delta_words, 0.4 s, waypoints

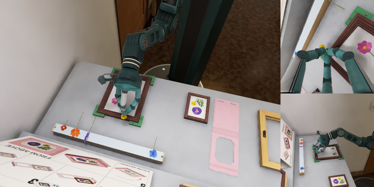R -52 651 354, -12 85 -51, 19 53 83, 4, tips 0 -13 153, 7 4 152, -7 4 152. Base. Camera 714, 0 84 55, 100 0 0

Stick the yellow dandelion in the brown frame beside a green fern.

R right 32 down 6 away 84 tipaway 7 tipright 1 close 4t500500500i497498498m503498498 B500500500
